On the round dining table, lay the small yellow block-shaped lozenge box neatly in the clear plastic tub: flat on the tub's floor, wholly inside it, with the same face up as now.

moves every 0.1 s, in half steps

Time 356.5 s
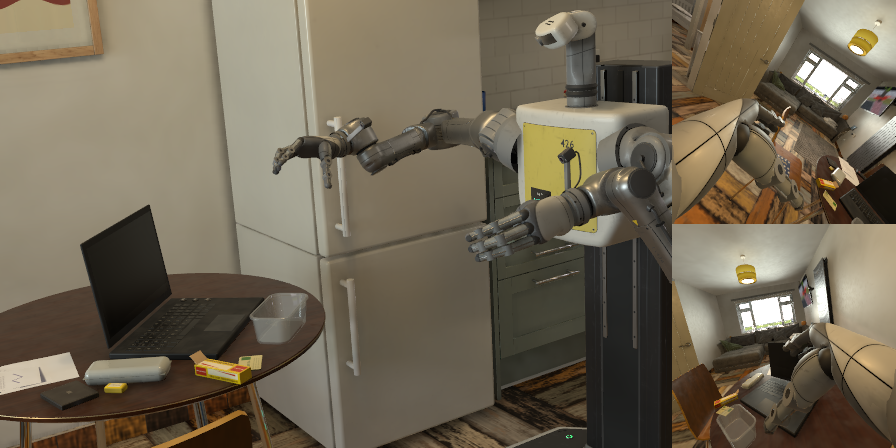C514 R470598768480553418410456494104t509490633i525612635m507613635r489613631e563595874 L550602620411534530535507594104t509510633i525388635m506387635r489387631e655655608

R502498501 L502498501
Li499500500m500502500
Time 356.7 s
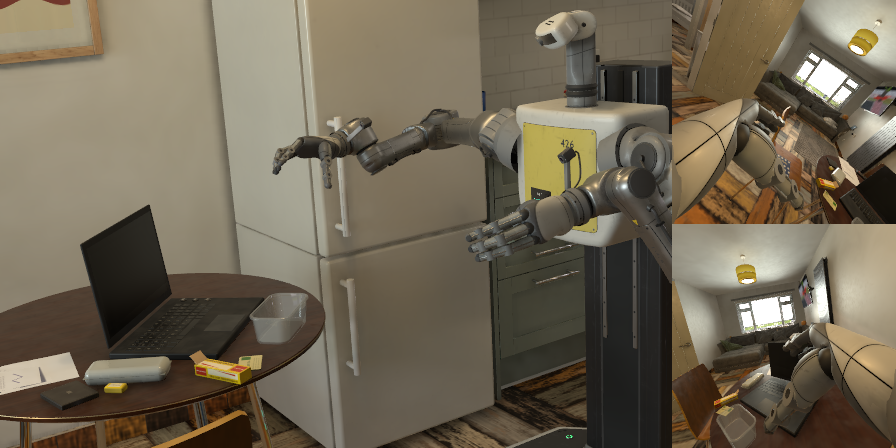C514 R470598768480553418410456494104t509490633i525612635m507613635r489613631e563595874 L550602620411535530535507594104t509510633i525388635m506388635r489387631e654655608

Li497500500m499521498r500511501
L503500499i494500500m499547484r499545493
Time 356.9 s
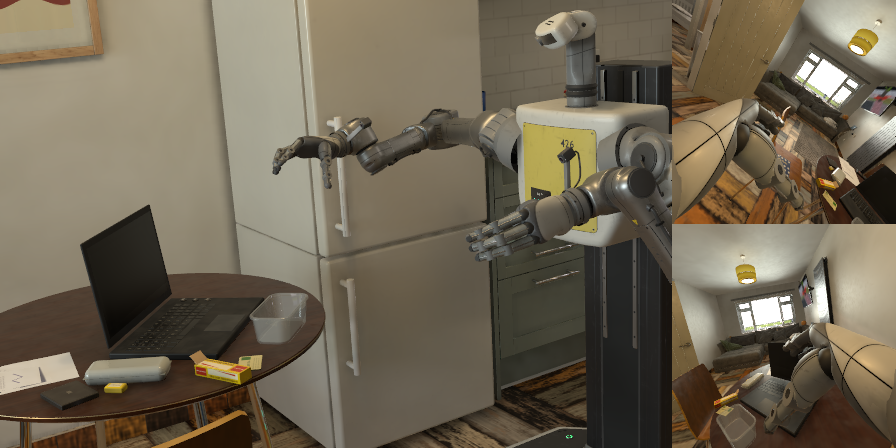C514 R470598768480553418410456494104t509490633i525612635m507613635r489613631e563594874 L550602620411535530535507594100t509510633i523387635m506401634r489394632e654655608

Li493500500m500558458r499563468
Lm501542454r500554443
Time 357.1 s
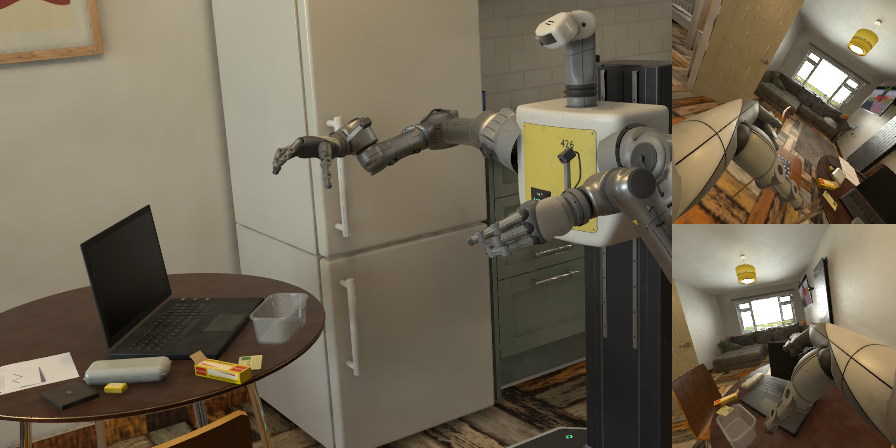C514 R470598768480553418410456494104t509490633i525612635m507613635r489613631e563594874 L550602620411535530535507594082t509510633i519388634m505435618r488432623e655655608

Li497500500m501518467r501525449
R503498499 Lr501505473
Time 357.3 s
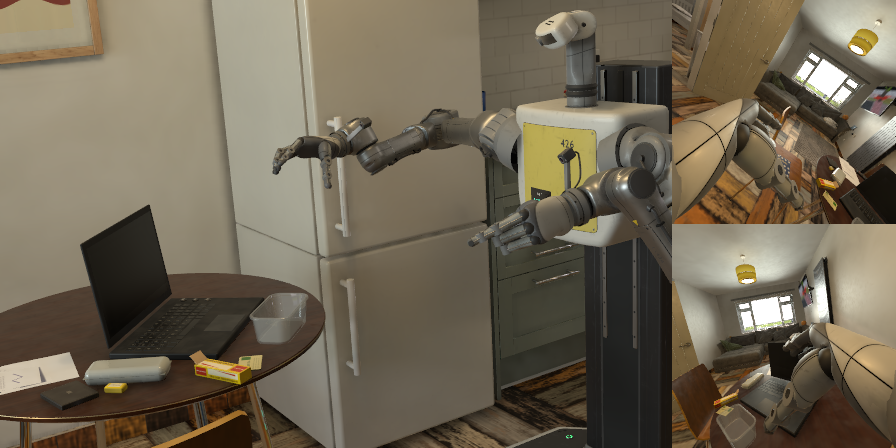C514 R470598768480553418410456494104t509490633i525612635m507613635r489613631e563594874 L550602620411535530535507594073t509510633i517388634m506453586r488457575e655655608

Lm500501493r501499492
Lt500498501i500503501m500500495
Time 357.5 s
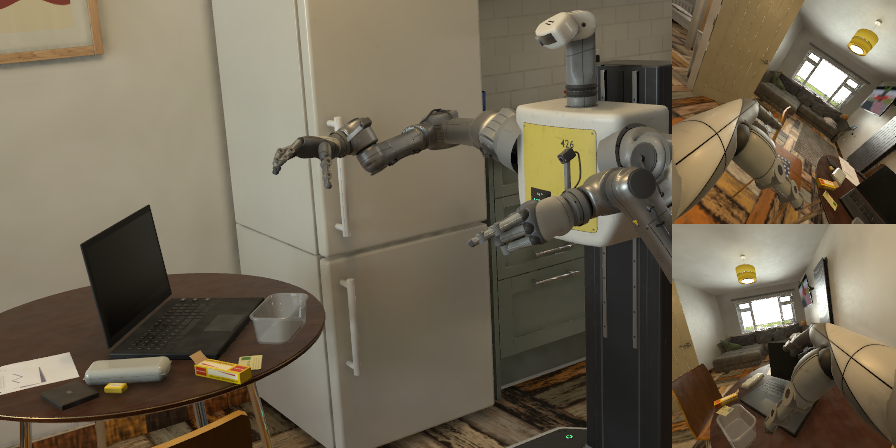C514 R470598768480553418410456494104t509490633i525612635m507613635r489613631e563595874 L550602620411535530535507594073t509510633i516388634m506453583r489457572e655655608

L491502503499500497500t501494501i500507501
L469510504497502495500t501491501i500510501
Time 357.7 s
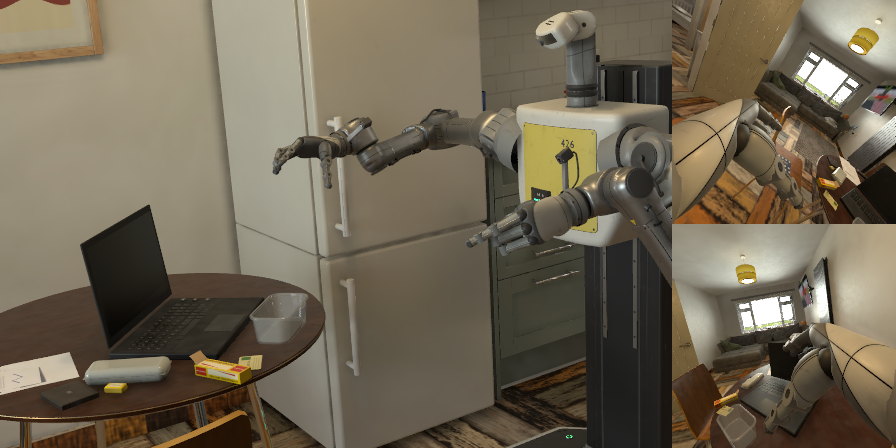C514 R470598768480553418410456494104t509490633i525612635m507613635r489613631e563595874 L548603620412536530535507593068t509507634i516394636m506453581r489456572e654655607

L440520509497502491500t502490500i500510500
L416528512494504485500t501493500i500510500
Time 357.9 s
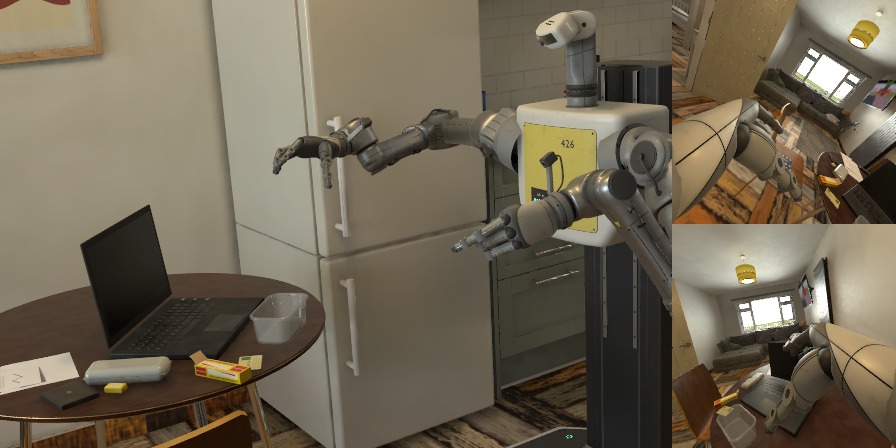C514 R470598768480553418410456494104t509490633i525612635m507613635r489613631e563595874 L541606621413539531536507593056t510499636i516400635m506453580r489456572e648654606

R502498501 L403530514493504483500i500510500e406488491
L398530514493504483500t501498499i500511500e402486497
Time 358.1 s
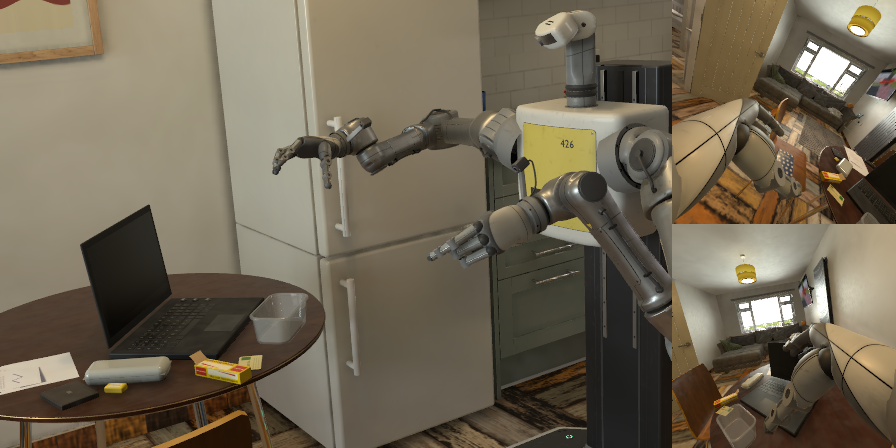C514 R470598767480553418410456494104t509490633i525612635m507613635r489613631e563595874 L530609623417545531538507592052t511498634i516407636m506453580r489456572e639653605

L397528516493504483500t501494500i500511500e401482500
L396526514493504483500t502491500i500510500e404478504
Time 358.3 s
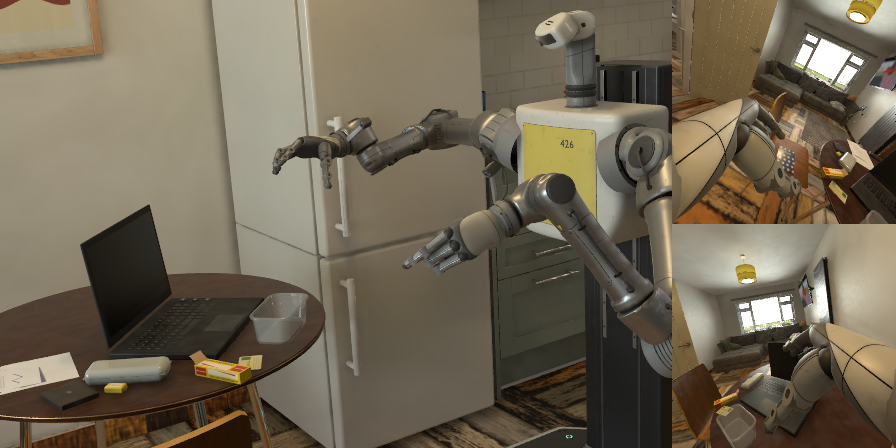C514 R470598768480553418410456494104t509490633i525612635m507613635r489613631e563594874 L522612624419550531540507592047t511496634i516412636m506453580r489456572e629651605

L396526514493502483500t502490500i500505500e405476506
L394526513493502483500t502490500i500503500e406472510
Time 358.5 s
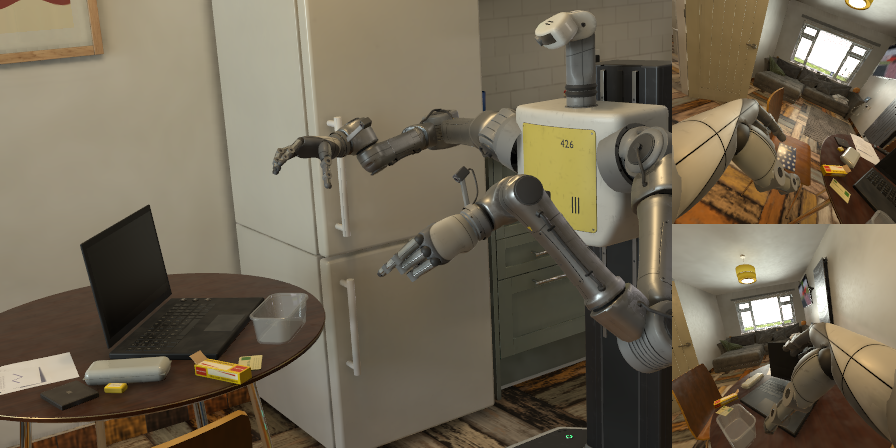C514 R470598768480553418410456494104t509490633i525612635m507613635r489613631e563594874 L509616626424557530541507591037t512488634i516417636m506453580r489456572e619649606

L394526513491504482500t502490500i500502500e409470514
L394526513491504482500t500498500i500506499m500500499r500500499e410466518
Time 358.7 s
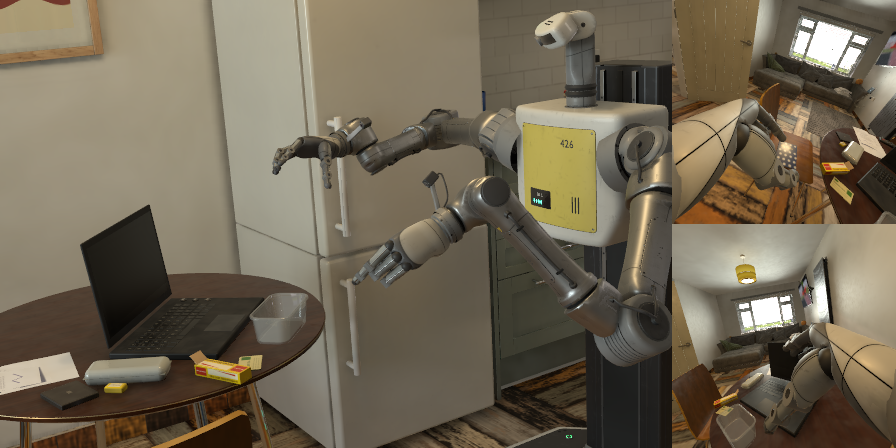C514 R470598768480553418410456494104t509490633i525612635m507613635r489613631e563594874 L497619627428563530543507590030t513482634i517418636m506453580r489456572e610645607

L396526514492504480500t500489498i501517497m500500497r500500497e411464521
L396526516494504481500t500502500i500499500m500499500r500501500e416446512
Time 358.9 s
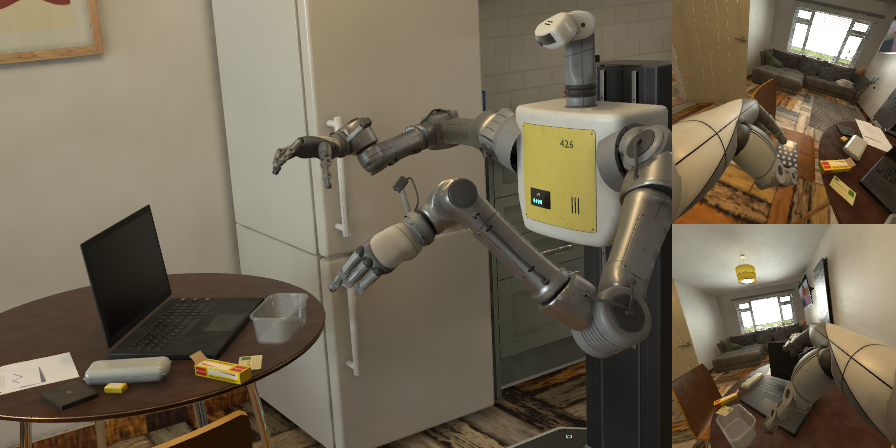C514 R470598768480553418410456494104t509490633i525612635m507613635r489613631e563595874 L487622629433569529545506589022t514479633i517428634m506453578r489456570e601642610

L396528516492504480500t500499500i499495501m500500501r500500501e422418495
L396528514492504480500t500502501e424400489
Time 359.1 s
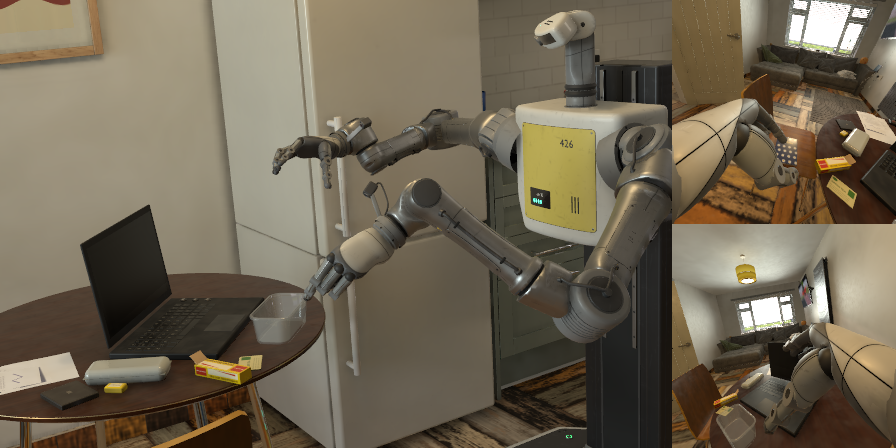C514 R470598768480553418410456494104t509490633i525612635m507613635r489613631e563594874 L476626631439574528547505588028t513481634i516420635m506453580r489457571e592634609

L399532512492504480500e420394498
L401536513491504478500i500499500e417402521
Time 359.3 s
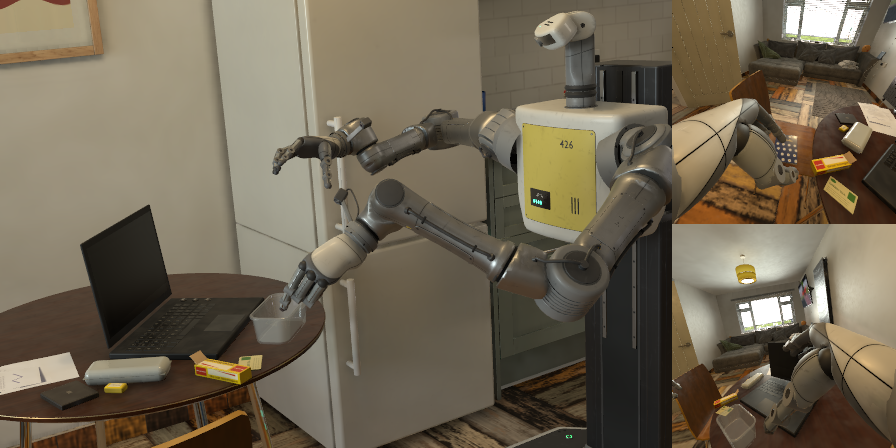C514 R470598768480553418410456494104t509490633i525612635m507613635r489613631e563595874 L465630632445579527549504587028t514480634i516419636m506453580r489456572e584623609

L403542514489504475500e411412546
L405548519489506475500e409418564
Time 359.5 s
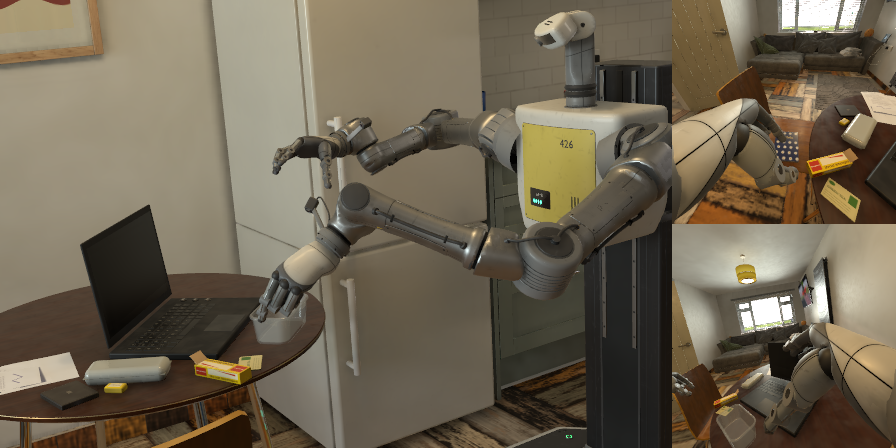C514 R470598768480553418410456494104t509490633i525612635m507613635r489613631e563594874 L455635634454585525551503586028t514480634i516419636m506453580r489456572e575614613

L422550518489506475500e419432572
L445544513490504480500
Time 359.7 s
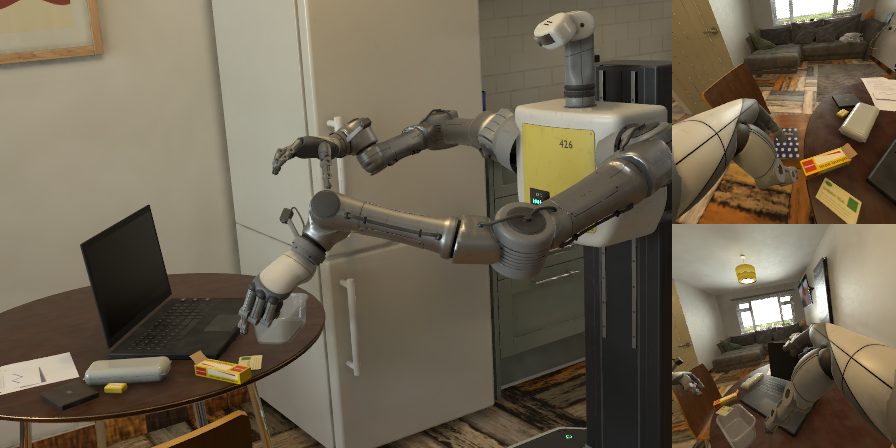C514 R470598768480553418410456494104t509490633i525612635m507613635r489613631e563595874 L449639635460589523553502585028t514480634i516419636m506453580r489456572e567606621

L470536509494504485500
L485526506497502491500
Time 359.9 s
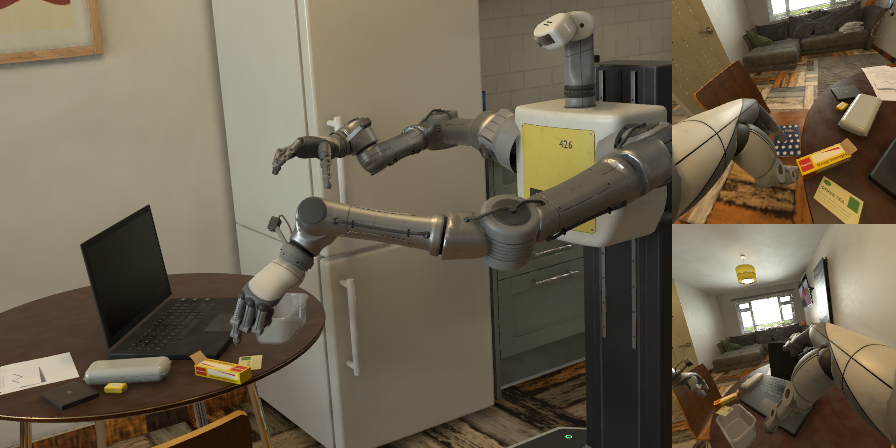C514 R470598768480553418410456494104t509490633i525612635m507613635r489613631e563594874 L445645636467592521554500584028t514480634i516419636m506453580r489456572e562604626

L495512503497500495500e482484523
L499504504e489484513
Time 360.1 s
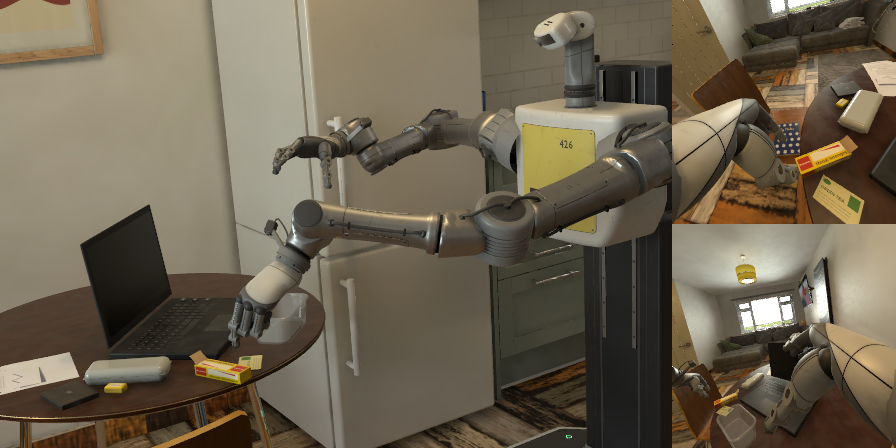C514 R470598768480553418410456494104t509490633i525612635m507613635r489613631e563594874 L444646637468593520554500584028t514480634i516419636m506453580r489456572e561603629

L500500500e493490508
Le496492505
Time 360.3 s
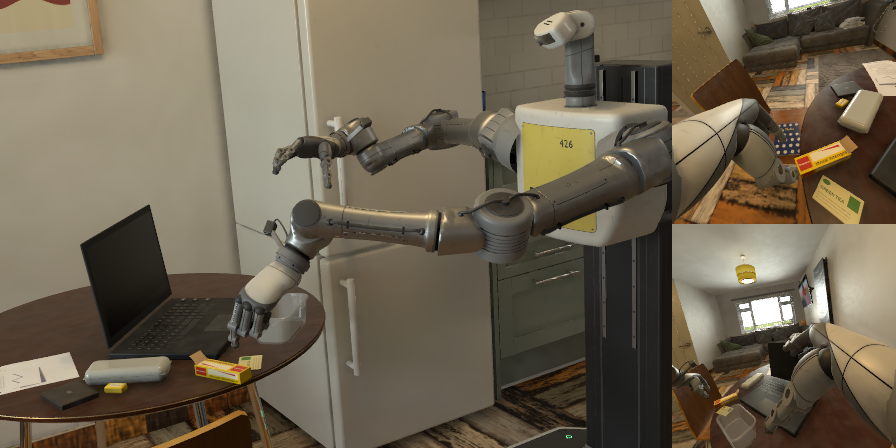C514 R470598768480553418410456494104t509490633i525612635m507613635r489613631e563594874 L444646637468593520554500584028t514480634i516419636m506453580r489456572e560601629

hold
hold
